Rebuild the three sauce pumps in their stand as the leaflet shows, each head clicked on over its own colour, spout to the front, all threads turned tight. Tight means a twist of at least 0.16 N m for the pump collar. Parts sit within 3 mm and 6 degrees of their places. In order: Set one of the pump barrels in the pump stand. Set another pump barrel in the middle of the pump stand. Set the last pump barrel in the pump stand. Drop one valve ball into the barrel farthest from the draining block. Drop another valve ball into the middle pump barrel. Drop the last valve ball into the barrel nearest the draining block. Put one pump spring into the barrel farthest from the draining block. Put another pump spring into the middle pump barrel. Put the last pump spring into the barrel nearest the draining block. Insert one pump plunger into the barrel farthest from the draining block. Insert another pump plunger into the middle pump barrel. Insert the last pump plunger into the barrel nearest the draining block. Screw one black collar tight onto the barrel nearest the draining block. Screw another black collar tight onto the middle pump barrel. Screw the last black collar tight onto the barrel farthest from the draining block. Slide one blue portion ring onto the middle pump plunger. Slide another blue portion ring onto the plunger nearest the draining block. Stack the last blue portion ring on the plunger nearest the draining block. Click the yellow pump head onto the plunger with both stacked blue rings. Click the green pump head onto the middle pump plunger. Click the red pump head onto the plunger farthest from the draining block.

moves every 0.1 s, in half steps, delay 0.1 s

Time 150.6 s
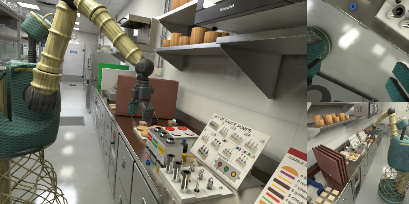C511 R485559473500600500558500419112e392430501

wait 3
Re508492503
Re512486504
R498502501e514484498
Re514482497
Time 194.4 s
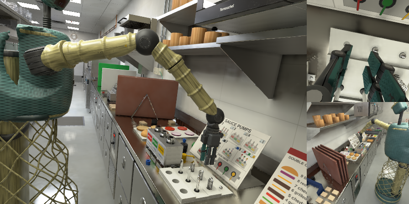C511 R578610480499600500526501403032e485477477

R518566469
R505554491
R499530503
hold
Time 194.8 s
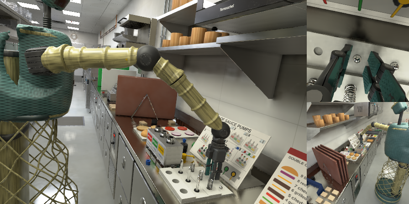C511 R582624472499600500526501403032e487493475

hold
hold
R501502502
R499504503500500500468
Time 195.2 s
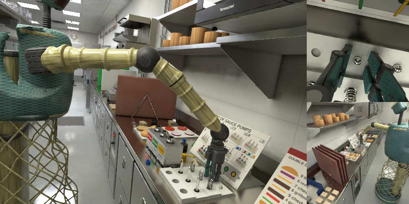C511 R582625472500600500526500403032e488494475

hold
hold
hold
hold
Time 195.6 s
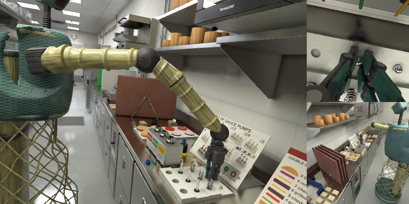C511 R582626472500600500526500403011e488494475

hold
R494470507e494470491
R486438514
R471418529
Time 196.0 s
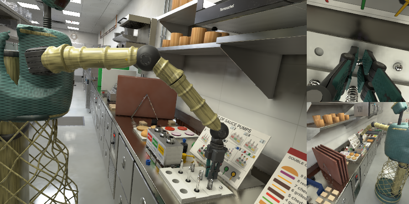C511 R581622473500600500526500403011e487492474

R454422547
R447428556
R442434560
R441438563
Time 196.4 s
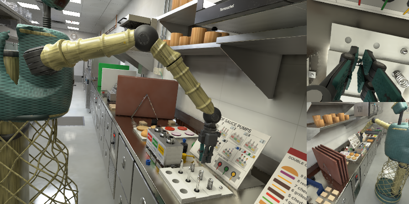C511 R572606483501600500526500403011e483471476

R440440565
R439446568
R439452572
R439460574
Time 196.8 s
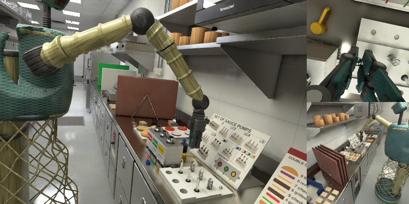C511 R559594497501600500526500403011e477452484

R438468575
R435472578
R435474578
R433476579
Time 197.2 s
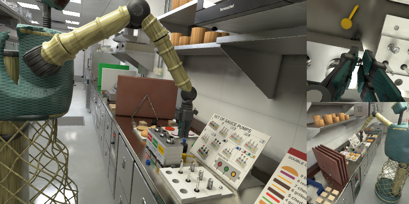C511 R545587513500600500526500403011e470440494

R435480578
R435486578
R436494576
R446510563
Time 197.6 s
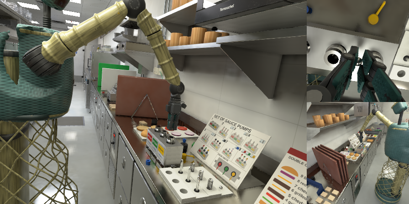C511 R531584530500600500526500403011e464431506

R459524547
R478532526
R493528509
R500516500
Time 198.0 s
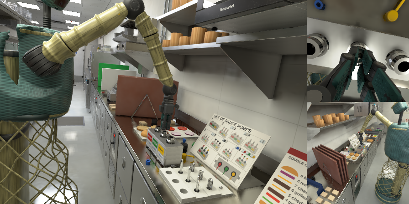C511 R524589539500600500526500403011e462430515

R499504498
hold
hold
R500500500
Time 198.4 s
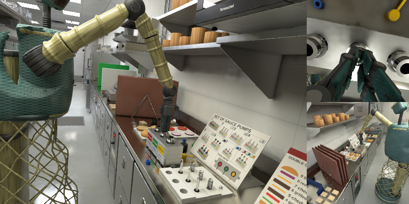C511 R524590538500600500526500403011e463432515

R499502498500500500515
R497502499
hold
hold
